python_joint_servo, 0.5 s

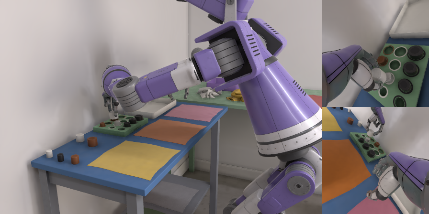R joints 66 76 -45 130 66 -57 20, 433 -222 123, 0 0 -100, 84 54 0, 50, tips 15 14 124, 23 79 125, 6 79 125, -10 40 66. L joints 93 25 -66 78 56 -61 15, 634 36 86, 0 0 -100, -83 56 0, 33, tips 15 -22 124, 24 -69 125, 6 -71 125, -10 -43 56. Torso joints 411. Base. Camera -226 1071 484, 49 -83 -27, -86 -50 -2
right.servo_j([1.144, 1.328, -0.780, 2.277, 1.148, -0.998, 0.344])
right.gripper.move(0.050)
right.move_thumb(0.015, 0.014, 0.124)
right.move_index(0.023, 0.079, 0.125)
right.move_middle(0.006, 0.079, 0.125)
right.move_ring(-0.010, 0.040, 0.066)
left.servo_j([1.615, 0.432, -1.152, 1.364, 0.978, -1.068, 0.253])
left.gripper.move(0.033)
left.move_thumb(0.015, -0.022, 0.124)
left.move_index(0.024, -0.069, 0.125)
left.move_middle(0.006, -0.071, 0.125)
left.move_ring(-0.010, -0.043, 0.056)
torso.move(0.411)
base.move(0.000, 0.000, 0.000)

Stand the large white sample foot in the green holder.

right.servo_j([1.143, 1.329, -0.781, 2.276, 1.148, -0.996, 0.344])
left.servo_j([1.658, 0.225, -1.202, 1.222, 0.937, -1.059, 0.286])
left.gripper.move(0.019)
left.move_thumb(0.016, -0.034, 0.122)
left.move_index(0.023, -0.064, 0.124)
left.move_middle(0.006, -0.064, 0.123)
left.move_ring(-0.010, -0.042, 0.057)
